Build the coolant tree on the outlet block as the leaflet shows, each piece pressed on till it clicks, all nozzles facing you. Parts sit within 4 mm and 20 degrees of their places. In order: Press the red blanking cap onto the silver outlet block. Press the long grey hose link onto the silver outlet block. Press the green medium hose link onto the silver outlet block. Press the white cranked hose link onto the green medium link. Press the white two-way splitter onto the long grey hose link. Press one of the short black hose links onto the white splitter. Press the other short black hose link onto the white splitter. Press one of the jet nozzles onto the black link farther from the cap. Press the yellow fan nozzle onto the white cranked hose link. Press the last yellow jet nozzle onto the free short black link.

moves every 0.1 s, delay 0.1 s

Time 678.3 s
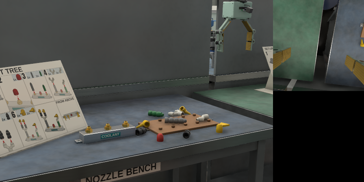C512 R621551721500600500412500452176e655370661

hold
R500492500
R500479500
R500466500
R500459500
R500458500
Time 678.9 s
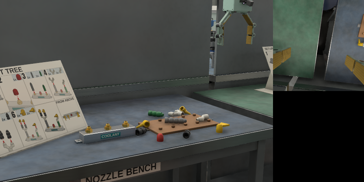C512 R621541721500600501412500452176e658367656

R500458500
R500461501
R500466500
R500477500
R500490500
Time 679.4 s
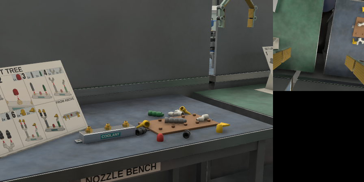C512 R621521721500600501412500452176e665358644

hold
hold
hold
B500495500
B500484500
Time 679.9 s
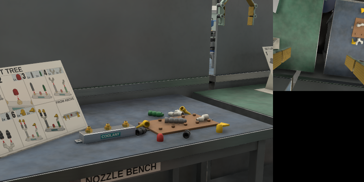C512 R622520721500600500412500452176e665358643

B500469500
B500455500
B500448500
B500448501
B500453501
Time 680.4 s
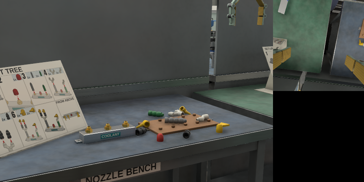C512 R639520731500600500412500452176e680358651

B500464500
B500479500
hold
hold
hold
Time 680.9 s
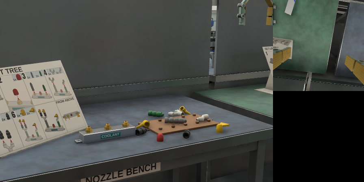C512 R650520737499600500412499452176e694358659

hold
hold
hold
R492496490500500500460
R482494478500500500460
R473498466500500500460
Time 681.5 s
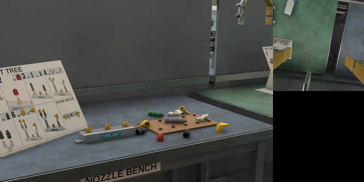C512 R648519734500600500412500452176e693358658

R467506459500500500460
R463512455500500500460
R461514452499500500460
R461516452499499501460
R461518452498499502460
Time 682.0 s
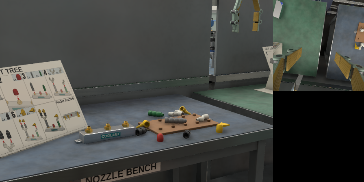C512 R630523712502600501412502452110e685356648

R462518452498500502460
R461520453498500502460
R461521453498500502463
R462521452
R462521452
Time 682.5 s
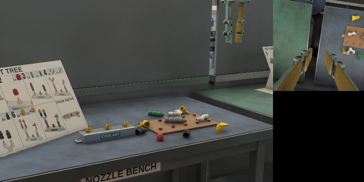C512 R609533687501600502412502452039e671358640

R461522453
R462522454
R462523454
R463523453
R462523453
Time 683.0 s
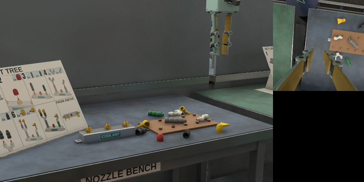C512 R590544663501600502412502452037e654364632

R462524453
R462524454
R462525454
R463525454
R462526454
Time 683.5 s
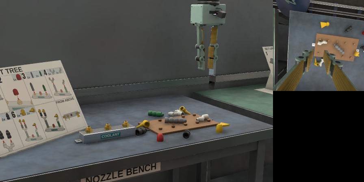C512 R570557639501600501412502452037e635374621

R462526454
R462526454
R462527454
R463528454
R463529455
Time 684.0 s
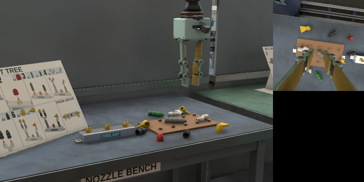C512 R551570615502600501412502452037e617387608

R463529455
R463530455
R464531456
R466531459
R469529464
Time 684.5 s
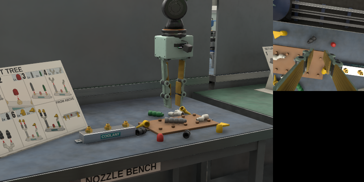C512 R532586592502600501412502452037e601403593

R474528469
R481526478
R488523486
R494515494
R498506499
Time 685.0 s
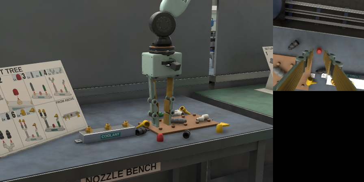C512 R522599579501600501412501452037e591418584

R500501501499500501500
hold
hold
R499509501
R499519502
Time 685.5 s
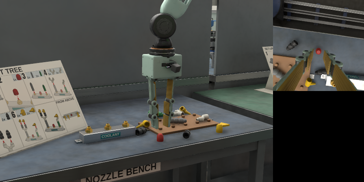C512 R522600579500600500412500452037e591419584

R499526501
R500523500500500501500
R500518500
R500513500
R500507500
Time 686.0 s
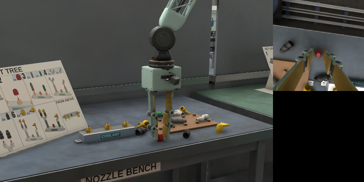C512 R521611579500600500412500452037e586427584

hold
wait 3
R500500500500500500463
hold
hold
hold
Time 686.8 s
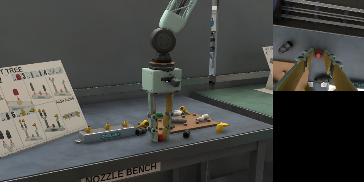C512 R521612579500600500412500452037e586428584

hold
hold
R500497500
R498485501
R493471502
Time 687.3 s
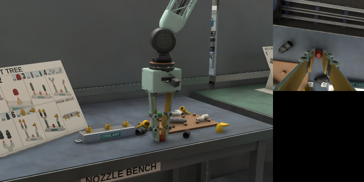C512 R521612579500600500412500452024e586428584

R481465503
R467466505
R457472507
R451476508
R448481508
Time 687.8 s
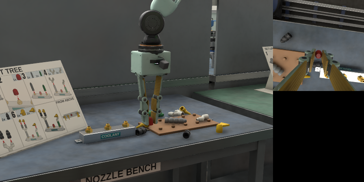C512 R509596582500600500412500452024e588423586

R448485507
R451491507
R454496507
R460503507
R467507506
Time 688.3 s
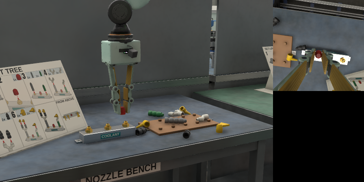C512 R484588585502600500412502452024e581438589

R476515504
R485519502
R493515500
hold
hold
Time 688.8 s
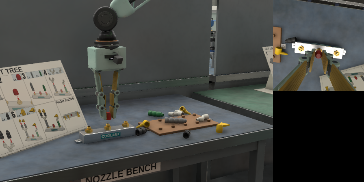C512 R473594587501600500412501452024e576452590

hold
hold
hold
R499500500
hold
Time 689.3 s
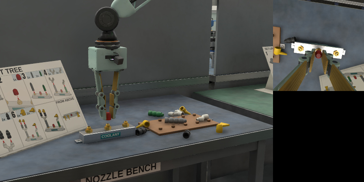C512 R473594587500600500412500452024e576451590

hold
R500501499
hold
hold
R500506500
R500512500
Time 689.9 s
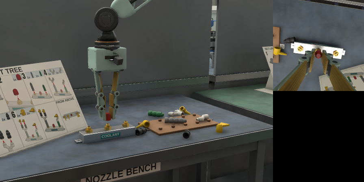C512 R473595587500600500412500452024e576451590

R500515500
R500512500
R500510500
R500510500
R500508499
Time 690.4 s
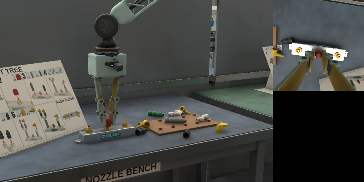C512 R473601587500600500412500452024e574456590

R500509499
R500510499
hold
hold
R500506500
R500502500
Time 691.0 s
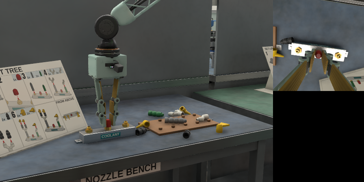C512 R473601587500600500412500452024e574456590

R500499500
R500496499
hold
hold
R500496500500500500513
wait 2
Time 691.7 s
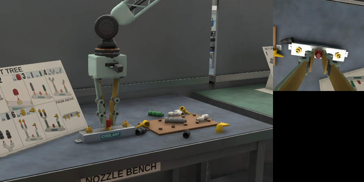C512 R473601587500600500412500452024e574455590

hold
R500500500
hold
R500497500
R500492500
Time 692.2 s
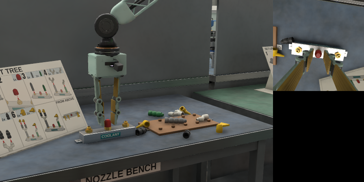C512 R473600587500600500412500452037e575455590

R501483500
R502473501500499500500
R509469505500496500500
R522473513500491499500
R533479520500487499500
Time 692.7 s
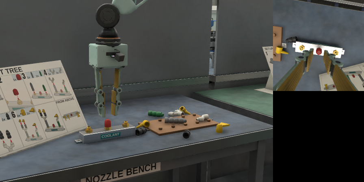C512 R474590588499600500413499450037e577446590

R541484524499484499500
R546488527500482499500
R548492529500480499500
R549496529500479498500
R549500530500480497500
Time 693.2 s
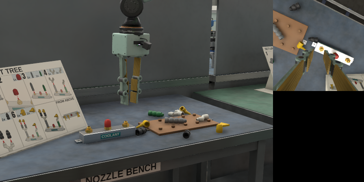C512 R495582600497600500432498427037e589422598

R550503529501479497500
R550505529501479497500
R550509529501479498500
R548513530501480498500
R545516527501482497500
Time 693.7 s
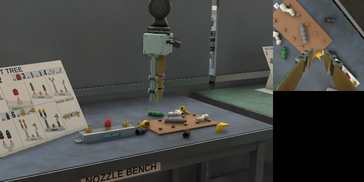C512 R521584615497600499464499407037e598408608

R538518523501485497500
R529521516500489498500
R519524511500492498500
R510519506501495498500
R503510502
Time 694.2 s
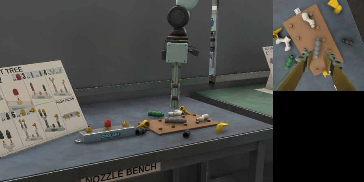C512 R539594626498600499489499401037e600408616

R501501500
hold
hold
R499510500
R499520501
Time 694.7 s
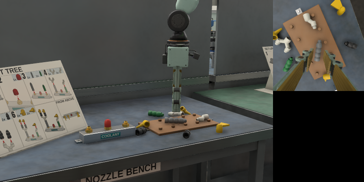C512 R540596626500600500491500400037e599409616

R499527501
R499523501
R500518500
R500513500
R500506500
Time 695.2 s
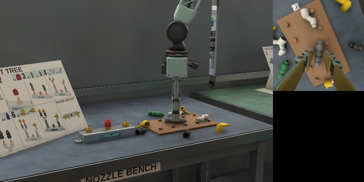C512 R540607627500600500491500400037e593418618

R500502500
hold
hold
hold
hold
R500500500500500500463
